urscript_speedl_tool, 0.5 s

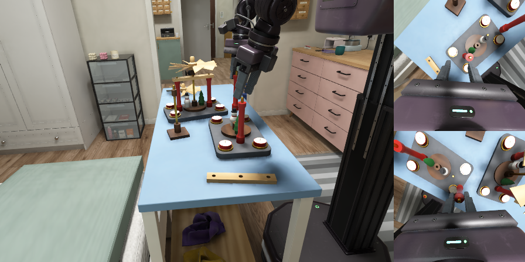R 132 186 811, -13 99 -11, -64 0 77, 23. L 117 177 591, -23 95 22, 70 0 72, 42. Base. Camera 1193, -2 44 90, 100 4 0

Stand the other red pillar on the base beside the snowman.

speedl(in_tool([0.075, -0.045, 0.043, 0.03, 0.01, -0.14]), a=5) # right
rq_move(221) # right
speedl(in_tool([-0.097, -0.109, 0.057, 0.19, -0.11, -0.69]), a=5) # left
rq_move(158) # left
set_base([0.000, 0.000, 0.000])
